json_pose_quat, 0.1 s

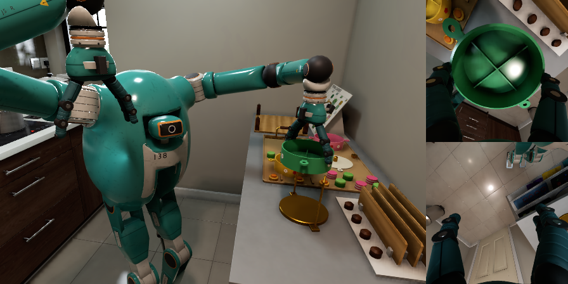R 289 -301 356, 0 0 -100, 0 100 0, 126, tips 0 -75 146, 12 74 147, -12 74 147. L 542 203 222, 2 5 -100, 90 -43 -1, 126, tips 0 82 141, 12 -80 143, -12 -80 143. Base. Camera 801 -537 519, -61 71 -36, 75 66 3
{"right": {"position": [0.289, -0.301, 0.356], "rotation": [0.002, 0.000, -1.000, 0.002], "gripper": 0.126, "thumb": [0.000, -0.075, 0.146], "index": [0.012, 0.074, 0.147], "middle": [-0.012, 0.074, 0.147]}, "left": {"position": [0.542, 0.203, 0.222], "rotation": [0.015, -0.845, -0.534, -0.019], "gripper": 0.126, "thumb": [0.000, 0.082, 0.141], "index": [0.012, -0.080, 0.143], "middle": [-0.012, -0.080, 0.143]}, "base": [0.000, 0.000, 0.000]}

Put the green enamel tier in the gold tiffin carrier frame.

{"right": {"position": [0.288, -0.301, 0.356]}, "left": {"position": [0.542, 0.203, 0.223], "rotation": [0.017, -0.800, -0.599, -0.018], "thumb": [0.000, 0.054, 0.150], "index": [0.012, -0.057, 0.151], "middle": [-0.012, -0.057, 0.151]}}
